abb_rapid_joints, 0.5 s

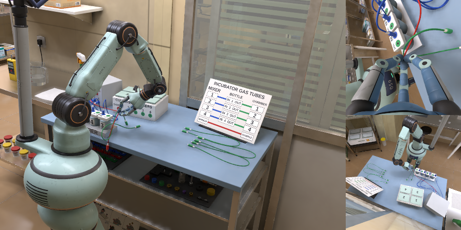R joints 16 33 111 40 72 25, 375 46 135, -28 70 -66, 25 -61 -75, 1, tips 0 -8 149, 7 6 148, -6 5 147. Torso joints 314. Base. Camera -963 -968 897, 80 43 -42, 49 -87 5
MoveAbsJ [15.9,33.0,110.6,40.0,72.0,24.7], vmax, fine, tool0;
g_MoveTo 0.9;
Set_thumb [0.0,-8.2,148.7];
Set_index [6.9,6.1,148.2];
Set_middle [-6.0,5.2,147.3];
Set_torso [313.5];
Set_base [0.0,0.0,0.0];

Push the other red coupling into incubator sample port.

MoveAbsJ [12.2,30.4,106.3,32.8,73.3,28.8], vmax, fine, tool0;
g_MoveTo 0.0;
Set_thumb [0.0,0.5,144.6];
Set_index [-0.1,0.0,144.1];
Set_middle [-0.8,0.1,144.1];
